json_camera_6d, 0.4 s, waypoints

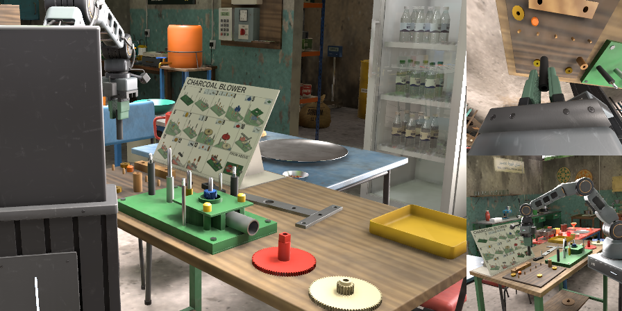R -321 -116 1621, -2 97 24, 89 12 -44, 16. Base. Camera 474, 1 -97 -24
{"arm": {"position": [-0.321, -0.116, 1.621], "rotation": [0.452, -0.204, 0.868, 0.892, 0.120, -0.436], "gripper": 0.016}, "base": [0.000, 0.000, 0.000]}

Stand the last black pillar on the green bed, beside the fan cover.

{"arm": {"position": [-0.253, -0.099, 1.489], "rotation": [0.452, -0.198, 0.870, 0.892, 0.117, -0.437], "gripper": 0.011}, "base": [0.000, 0.000, 0.000]}
